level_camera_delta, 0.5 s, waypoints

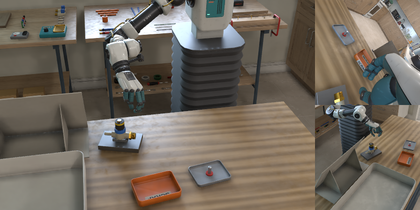R -91 775 1189, -5 96 -26, 62 -18 -77, 23, tips 16 32 122, 23 70 124, 6 71 124, -10 40 64, -22 39 58. Base. Camera 945, 0 54 84, 100 0 0

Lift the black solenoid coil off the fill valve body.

R443509498490477537523t499484502i501507501m500507501r500500501l500499502 B500500500
